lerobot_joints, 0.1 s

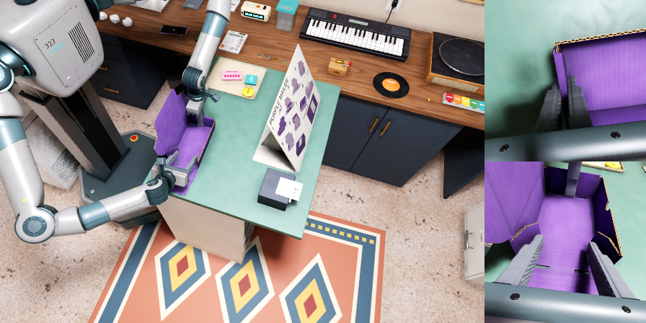R joints 45 41 -70 97 -68 49 -73, 513 -29 25, -14 86 -50, 99 16 0, 68. L joints 94 31 -125 119 -105 59 99, 484 153 19, 0 0 -100, 16 -99 0, 9. Torso joints 718. Base. Camera 982 -524 1101, -21 46 -86, 91 42 1
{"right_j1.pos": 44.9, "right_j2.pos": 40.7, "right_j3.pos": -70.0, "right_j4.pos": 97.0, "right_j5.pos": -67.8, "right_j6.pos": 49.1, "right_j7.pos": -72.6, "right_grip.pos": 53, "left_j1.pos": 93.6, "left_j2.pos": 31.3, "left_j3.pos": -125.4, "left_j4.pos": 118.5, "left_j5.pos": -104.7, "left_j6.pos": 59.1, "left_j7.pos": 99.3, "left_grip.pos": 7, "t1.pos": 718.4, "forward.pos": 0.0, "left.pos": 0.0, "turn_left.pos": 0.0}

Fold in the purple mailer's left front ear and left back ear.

{"right_j1.pos": 44.8, "right_j2.pos": 40.7, "right_j3.pos": -70.0, "right_j4.pos": 96.8, "right_j5.pos": -67.8, "right_j6.pos": 49.1, "right_j7.pos": -72.7, "right_grip.pos": 46, "left_j1.pos": 93.5, "left_j2.pos": 31.3, "left_j3.pos": -125.5, "left_j4.pos": 118.4, "left_j5.pos": -104.7, "left_j6.pos": 59.0, "left_j7.pos": 99.2, "left_grip.pos": 0, "t1.pos": 718.3, "forward.pos": 0.0, "left.pos": -0.1, "turn_left.pos": 0.0}
